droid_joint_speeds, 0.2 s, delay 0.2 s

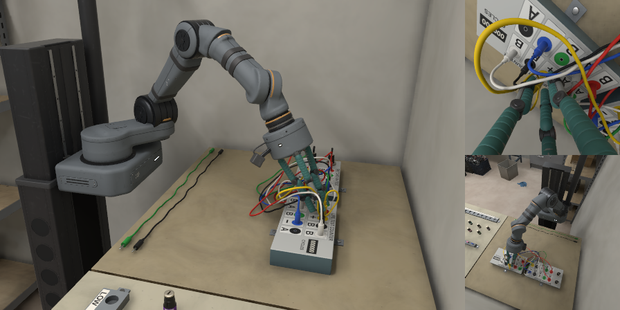R joints -51 80 34 87 6 37 -128, 657 -109 893, 48 -11 -87, -85 18 -50, 25. Torso joints 640. Base. Camera 668 -973 1340, -23 90 -36, 97 24 1

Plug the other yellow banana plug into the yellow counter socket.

[0.00, 0.00, -0.01, 0.00, -0.01, 0.02, 0.00, 0.81, 0.000, 0.000, 0.000, 0.00]
